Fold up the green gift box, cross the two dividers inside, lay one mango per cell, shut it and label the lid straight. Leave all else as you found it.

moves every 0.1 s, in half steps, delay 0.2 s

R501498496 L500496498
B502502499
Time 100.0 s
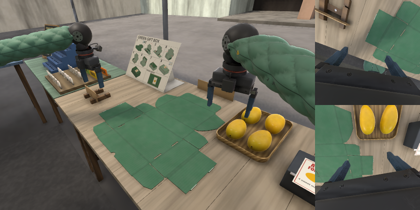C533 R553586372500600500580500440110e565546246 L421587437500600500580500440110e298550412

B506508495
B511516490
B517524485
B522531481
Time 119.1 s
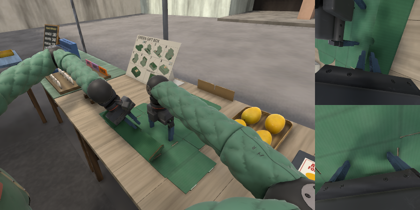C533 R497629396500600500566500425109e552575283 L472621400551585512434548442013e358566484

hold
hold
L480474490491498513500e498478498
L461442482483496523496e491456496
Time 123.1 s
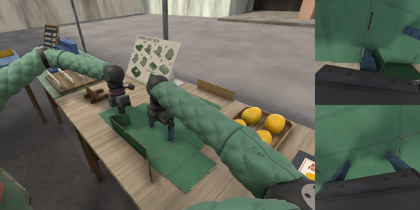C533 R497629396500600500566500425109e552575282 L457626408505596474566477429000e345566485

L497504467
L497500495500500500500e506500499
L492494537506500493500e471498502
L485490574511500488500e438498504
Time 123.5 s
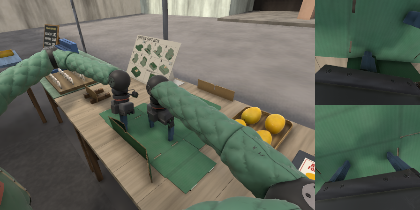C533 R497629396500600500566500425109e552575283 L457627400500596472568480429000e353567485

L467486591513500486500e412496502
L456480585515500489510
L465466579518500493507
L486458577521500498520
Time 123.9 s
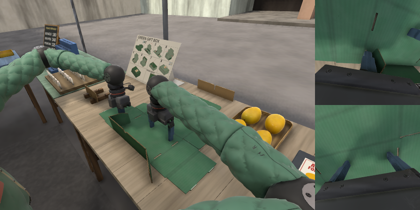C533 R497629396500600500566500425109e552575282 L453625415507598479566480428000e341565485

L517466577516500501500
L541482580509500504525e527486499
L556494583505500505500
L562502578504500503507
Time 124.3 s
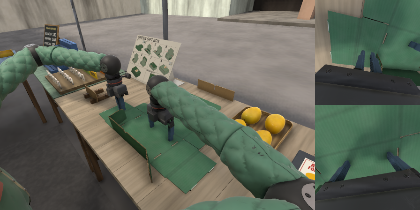C533 R497629396500600500566500425109e552575282 L453619434508599491566487426029e332562485

R498528498 L564512568
R498530498 L561520560502500500500
L539536537e543516501
L519550516e524516501
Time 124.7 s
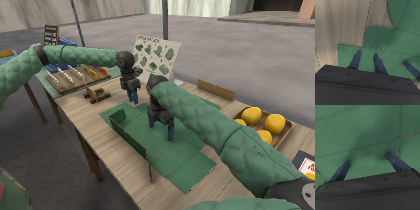C533 R497629396500600500566500425109e552575282 L466621449507599492566489426036e341563485

L505540503
L503522496
L508506489
L511502484
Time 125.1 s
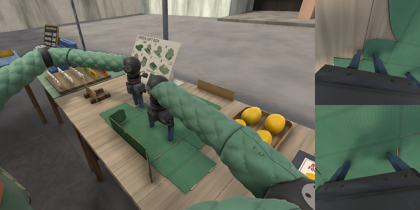C533 R497629396500600500566500425109e552575282 L469629451506599492566490426036e343565485

L511502484
hold
hold
R498530498
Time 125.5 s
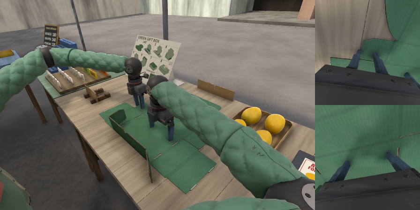C533 R497629396500600500566500425109e552575282 L470629450506600493566491426038e345565485

R499530496 L502500492
L502492492
L502484492
L504472491
L507462487
L512454482
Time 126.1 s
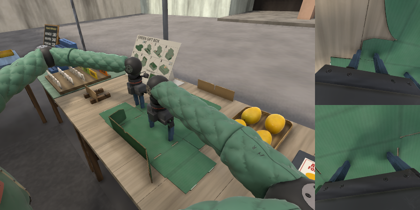C533 R497629396500600500566500425109e552575282 L470627450506600493566491425038e345564485

L517450477
L525450468e536480495
L531454459e542480494
L541460451e553482492
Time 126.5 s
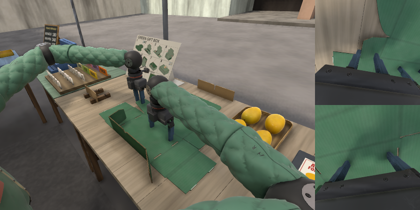C533 R497629396500600500566500425109e552575282 L472618447506600493566491426038e348560484

L544474446e559490492
L549490443e563494491
L549504441496500497500
L544520446488500489500
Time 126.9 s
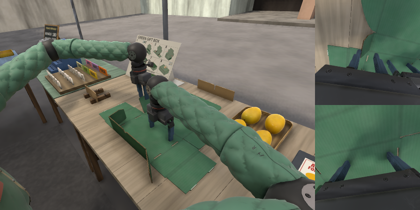C533 R497629396500600500566500425109e552575282 L480609438506600494566491426037e359554482

L538532453477500481492
L528544463472500476500
L520556471471500474487
L517546479474500476500
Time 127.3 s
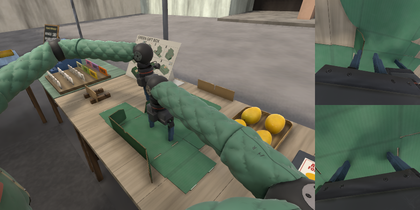C533 R497629396500600500566500425109e552575283 L488609429512598487565482427033e364557482

L511540486478500479500
L506526491e487536503
L498502498497500495500e496510501
L496458499510500500500e509474498
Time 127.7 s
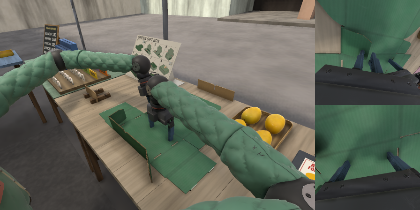C533 R497629396500600500566500425109e552575282 L492621425528590468560457432020e358572484

L491426504520500504505e513446495
L485438503521500506500
R499526496 L482472500515500505510
R499498496 L478492498511498504500
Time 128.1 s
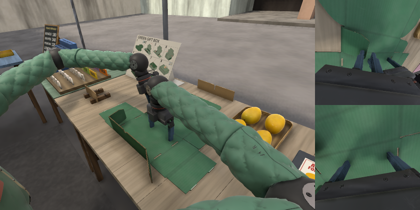C533 R497629396500600500566500425109e552575282 L491612425528593476560463429020e358564484

R505468495500500500476 L476496497511498504505
R536456483504500503500 L476496495511498504500
R572458468505500503460e509492438 L478492489511500504509
R594472458505500505475e510502422 L480498486513500507500
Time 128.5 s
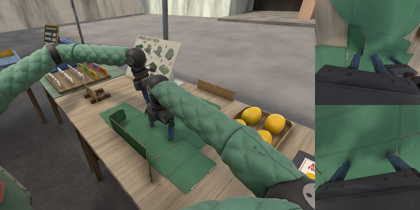C533 R498627396500600500566500425109e552574282 L487611426525595483562471427035e357561484

R598476461507500506467e508506422 L483504482513500507524
R594482462507500506500e504510431 L488518469515498507500
R592484460505500505500e502506429 L493530456519496508528
R584498448504500503500e500512431 L499540445520496510500
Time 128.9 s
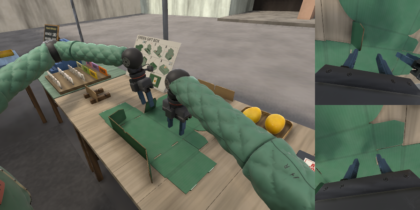C533 R517620388496600505566506425036e554572262 L483611423521597493563481425068e359556483

R571508443e499516436 L501538445521498508515
R541510457e498510459 L501548445517498508500
R514506482500500500500e500510490 L500558451511498504500e567514483
L500546471505500503500
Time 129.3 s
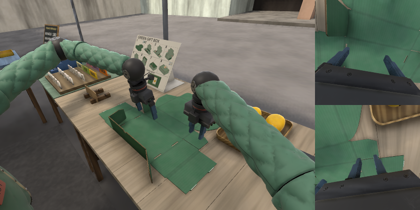C533 R534620377494600507566509425036e553574248 L483619412515599508566496425104e373554479

L498526491
L496522499
L498518500
L498520500
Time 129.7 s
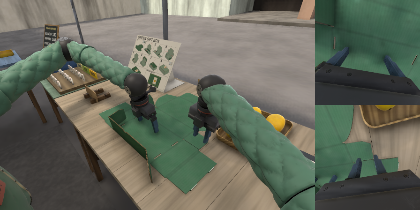C533 R535621376494600507566509425036e553574248 L483628407513599511566500425104e378556478

L498528500
hold
hold
hold
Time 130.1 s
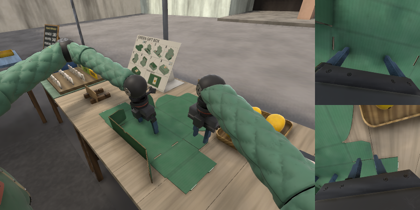C533 R534620376494600507566509425036e553574248 L483628407513598512566500425104e378557478

L498528500
hold
R500496502
hold
hold
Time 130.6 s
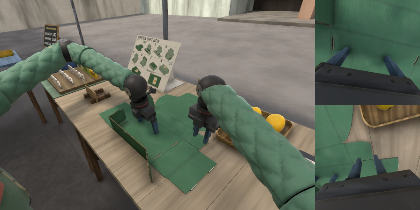C533 R535621376494600507566509425036e553574248 L483628407513598511566500425104e378557478

hold
R499526496 L498530500
R501552494
R501550494
R498522500
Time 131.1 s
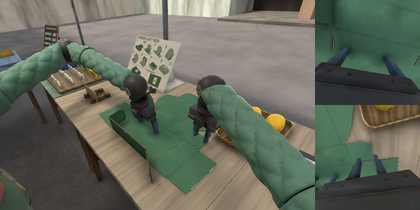C533 R535624376494600507566509425036e553577247 L483628407513598511566500425104e379557478

R490504508
R485502515
R485502513
hold
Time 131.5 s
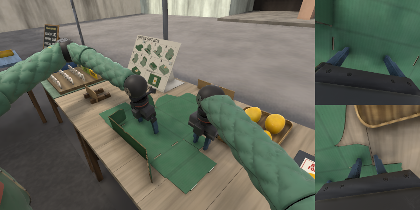C533 R535629376494600507566509425036e553578247 L483628407513598511566500425104e378557478

hold
R493500505
R493500507
R493494507
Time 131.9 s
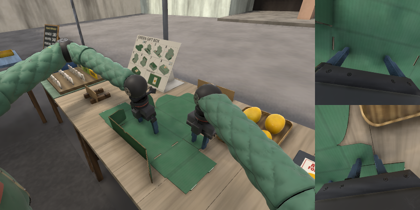C533 R534629377494600506566508425038e553578249 L483628407513599511566500425104e378557478

R493484507
R492470509e502486509
R490462510
R485454515
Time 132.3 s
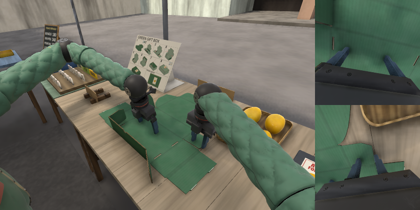C533 R533626377494600506566508425038e553577250 L483628407513599511566500425104e378557478

R479452522
R471450531
R464454537504500501507
R455462548
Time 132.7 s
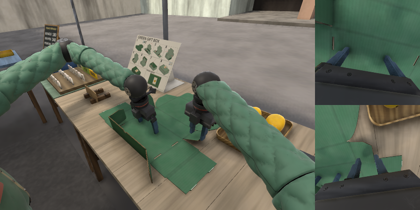C533 R531617380495600506566508425039e554572254 L483628407513598511566500425104e378557478

R452474553
R448490557e497494563
R448504557505498505500
R452520553514498513500
